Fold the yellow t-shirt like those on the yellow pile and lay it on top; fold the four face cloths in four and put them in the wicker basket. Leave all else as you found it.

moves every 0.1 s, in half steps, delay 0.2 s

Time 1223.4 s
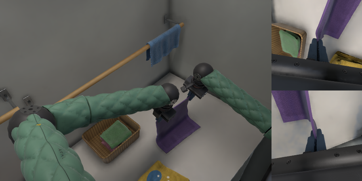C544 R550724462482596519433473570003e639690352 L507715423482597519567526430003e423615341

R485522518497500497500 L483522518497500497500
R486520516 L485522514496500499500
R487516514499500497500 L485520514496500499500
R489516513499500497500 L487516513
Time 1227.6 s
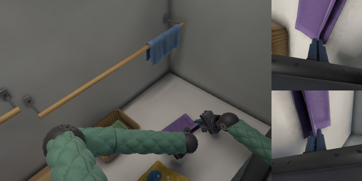C544 R558752444448565555455424547003e660709310 L513752407461582541556557440003e437638342

hold
hold
R500494500500500500510 L494496498501500503510
R499490502500500500521 L493494502502500501521
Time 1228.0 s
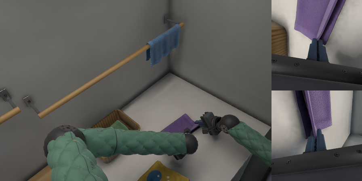C544 R558753444447564555456423547003e661709310 L513753407461582541556557440003e437639342

R496486505e483500513 L490492505500498500500
R494486504e481500513 L487490506
R493490502e485500514
R498492499e492498512 L498494499
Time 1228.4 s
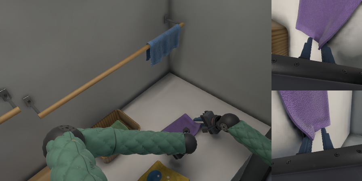C544 R557751444447564555456424547024e659710310 L512752408461582541557557440024e436638342

R504492493e500498506 L504492493
R511488485 L511488487
R517484481 L515484480
R518482479 L518482477
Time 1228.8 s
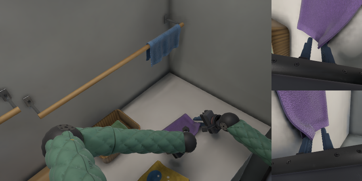C544 R558750444447564555456423547024e661710309 L512750407461582541557557441024e436637342

R518482479 L518482479
R517482476 L520484479e512498508
R515484480 L517484481
R512486483 L514486484
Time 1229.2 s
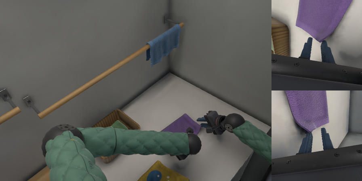C544 R562747440447564555456423547024e664709307 L516748403461582541557557441024e436637342

R508492490 L506492487
hold
hold
R497496497
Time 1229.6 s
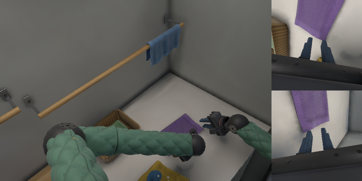C544 R564745438447564555456423547024e668709304 L518746401461582541557557441024e437637343

hold
hold
R498492495498506499500 L496492507498506499500
R494486492494510500503 L494486517496514499503
R491484489492514499500 L492482523497518497500
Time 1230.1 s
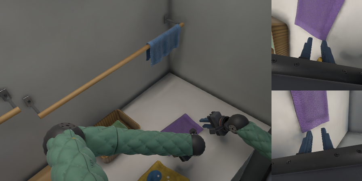C544 R564745438447564555456423547024e668709304 L518746401461582541557557441024e437637343

R491482490490516499505 L492482523497518497505
R489482488490518499500 L491482527495520496500
R491480489487520500500e445518494 L492482529495522496500e490470505
R490482486487520500500e443518493 L492482531496524494500e488468504
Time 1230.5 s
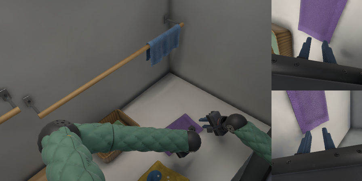C544 R563743436452568556460426555029e662711302 L517743405466584543551555433029e434632343

R488482485487520500504e442514495 L493480532494524494504
R490482486487522500500 L492482531493526496500
R488482485485524499500 L493482532493526496500
R488484485484524499500 L493484532494528494500
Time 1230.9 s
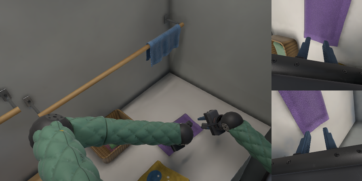C544 R561739433461573556470433567033e650715297 L515740413478587544539549422033e430624344

R488484485484524499505 L495482534494528494505
R488486485484526499500 L495484534494530494500
R488486485484526499500 L498486531492532493500
R489488483484526499500 L499488529491532495500e507466515
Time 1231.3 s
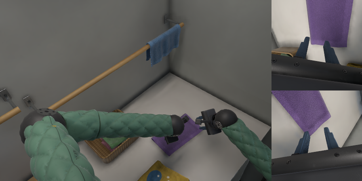C544 R558736431471580553482441579038e639717296 L514737420490590543524544414038e427618344

R489488483484528499505 L499488529491532495505
R490490486484528499500 L503488528492532493500
R490490486483528501500e430498512 L502490526492532493503
R489492483481528500500e430496512 L507492523492534493500
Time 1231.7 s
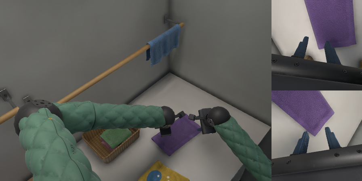C544 R555735428482586548498451587043e627718296 L513735427503592538505538408043e427610346

R489494483482528498505e434494513 L507492522493532496500
R490494486482528498500 L508494520493532496500
R490496486483528501500 L513494517491534495504
R488498485485528506500 L516496516489534496500
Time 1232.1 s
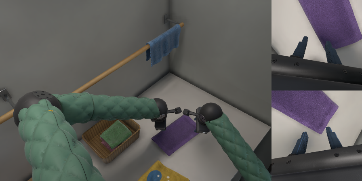C544 R553733425490591540514461591048e617718296 L514734431514594532487534407046e429606348

R487498487489528509504 L516498514487530500500
R485500489492528512500 L517502512484530503500e540528520
R480502491491528514500 L519502513484530503504
R477506494491528514500e465492511 L518504510484530503500
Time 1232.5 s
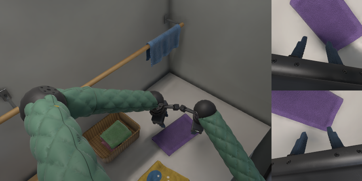C544 R550734423494595531536473589052e604717295 L516734436523596518464526410050e435607352

R473506497492526512504e488492523 L518506510486528504500
R475508498494526513500e503494528 L518508510486528504500
R477512500494526513500e501494528 L518510510486528504504
R478514501492524512500e488492521 L515512507487526502500
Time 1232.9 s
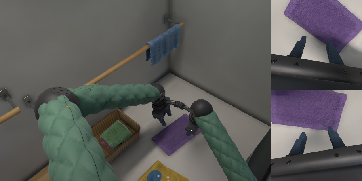C544 R544735422491596527555483582056e600716296 L520736439523597502446515417054e442612355

R480512502492524512503e488492523 L513512506487524502500
R480512502494524513500e502492526 L509514503489524502500
R484516505494522511500e511494529 L508514503489524502500
R487514506495518509500e498494525 L506514500490522503500
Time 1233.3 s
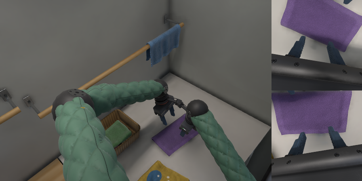C544 R540739422487596523570492571059e600715298 L522739441521597488431506428058e451618358

R490520505495516509500 L507518498490518503503
R492530504 L506528496
R496540505 L505540491497504501500
R496546505 L506548489
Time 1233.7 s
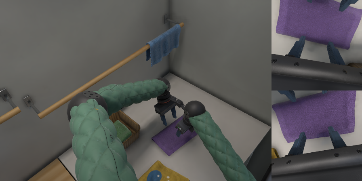C544 R536743424484596522579500561059e599715299 L523743441517596478421500439058e458624360

R496546505 L508548490e546546501
R499532502 L504534493
R502516501 L503516497
R503506499 L501504498502500501497
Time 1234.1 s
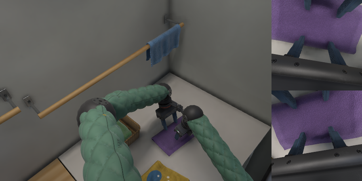C544 R535753425484596521579500561059e599715299 L524753439517596477420500439061e463630359

R503504499 L501502498502500501496
R501504498 L501502498500500500509
R501502498 L501504498
hold
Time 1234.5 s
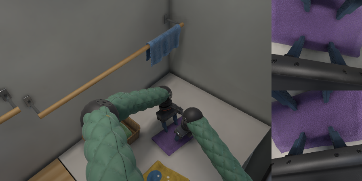C544 R536755425484596522579500561059e599715299 L524755440517596478420500439058e463631359

R503500499
hold
hold
hold
hold
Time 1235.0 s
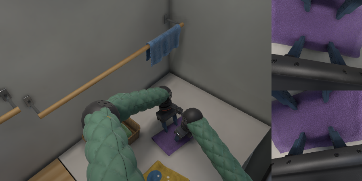C544 R535755425483596522579500561059e599715299 L524755440517596478420500439059e464631359

R501498498500500500496 L501500496501500503495
hold
hold
L501500496500500500500
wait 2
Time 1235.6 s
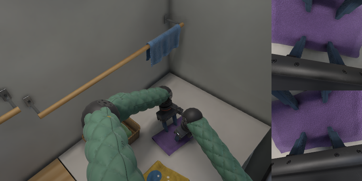C544 R535755425483596522579500561055e599715299 L524755440516596478420500439055e464631359

R503498499500500500495 L501500496500500500495
hold
R503500499500500500495 L501500496500500500495
hold
R501498498500500500495 L501500498500500500495
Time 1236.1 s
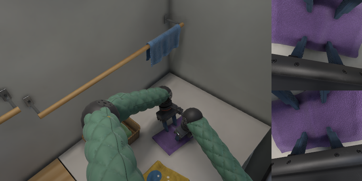C544 R535755425484596522579500561045e599715299 L524755440517596478421500439045e464631359

hold
hold
hold
R503500499500500500494 L501500496500500500494
hold
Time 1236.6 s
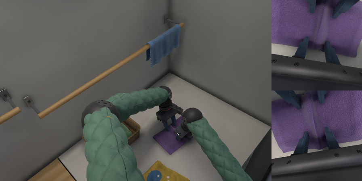C544 R535755425484596522579500561040e599715299 L524755440517596478421500439040e464631359

hold
hold
R503498499500500500495 L501500496502500501495
hold
hold
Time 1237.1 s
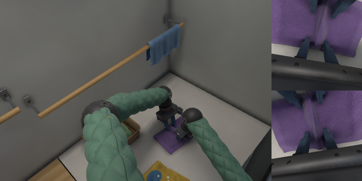C544 R535755425484596522579500561034e599715299 L524755440517596478421500439035e464631359

hold
R501500498500500500495 L501500498499500502495
hold
hold
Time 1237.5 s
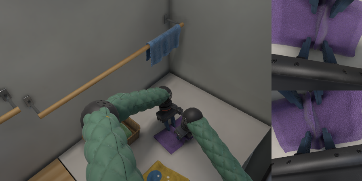C544 R535755425484596522579500561025e599715299 L524755439517596478421500439025e463631359

hold
R501498496500500500495 L501500498500500500494
hold
hold
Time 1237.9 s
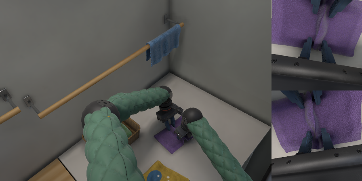C544 R535755425484596522579500561020e599715299 L524755440516596478420500439020e464631359

R503500499
R503500499500500500494 L501500496500500500495
hold
hold
hold
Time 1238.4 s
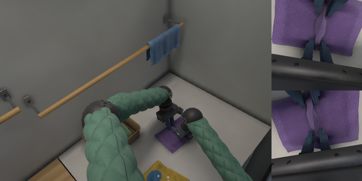C544 R535755425483596522579500561015e599715299 L525755440517596478420500439016e464631359

R501500496500500500492 L501500498502500501492
R501500496500500500492 L501500498502500501492
R503500497500500500495 L499500497500500500494
R503500497500502500495 L501500498500500500494
R503500497498502499495 L501500498500500500495
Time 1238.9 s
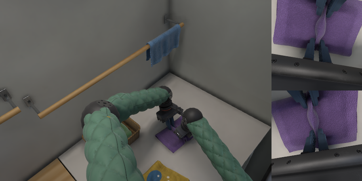C544 R535755425483596522579500561009e599715299 L525755439517596478420500439012e464631359

R503500497498500499500 L501500498502500501495
L499502497502500501495
hold
hold
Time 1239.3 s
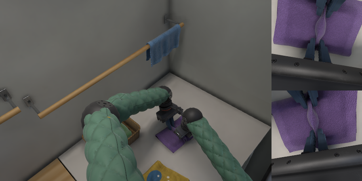C544 R535755425483596522579500561008e599715299 L525755439517596478420500440011e463631359

L501500498499498502500
hold
hold
hold
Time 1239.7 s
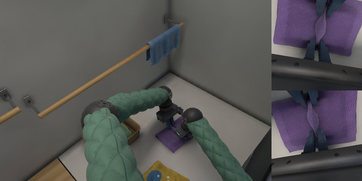C544 R535755425483596522579500561008e599715299 L525755439517596478421500439011e464632359

R503488497 L499488497
R503474497 L499474497
R501464496 L500462500
R501458496 L500458500e502484505
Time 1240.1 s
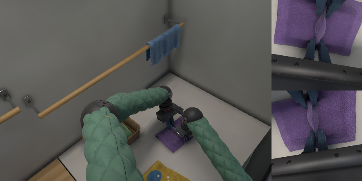C544 R536753425483596522579500561008e599715299 L525753439517596478421500439010e462630359

R501454496 L501454498e502480507
R503454497 L501450498e500482506
R503452499 L500448500e499484504
R501450498e510492533 L500446500e499482504
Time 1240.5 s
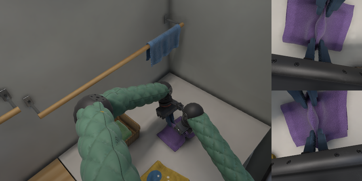C544 R536744425483596522579500561008e599715300 L525745439517596478421500439010e458624360

R501446498500500500500e528492543 L500444500e494480504
R501444498501498498500e521492543 L498440499503498499500e487478502
R496438499503494497500 L492436497504492495500e472474495
R493432496504488493500 L485430493506488494500e458470488
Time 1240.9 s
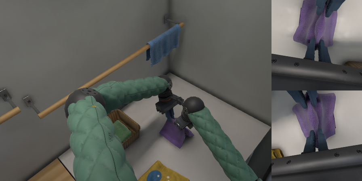C544 R535736425484596522579499561008e602714304 L524736439517596478421500439010e455618360

R489432494507484492500 L480430491507484492500e450470481
R485438495508482490500 L476434490510482491500e446474478
R485450495510482491500 L474446489510480491500
R485462495507480492500 L474458489509480492500
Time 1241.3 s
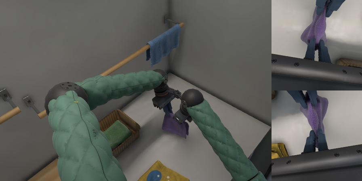C544 R533721425486596525572492569008e603713310 L521722438524596485428508431010e441608355

R485474495506480494500 L475472487507480492500
R482478496506478494500 L471476486506478494500
R479482493508478494500 L470480481508478494500e460494474
R475482492508476494500 L467480480508476496500e459488471
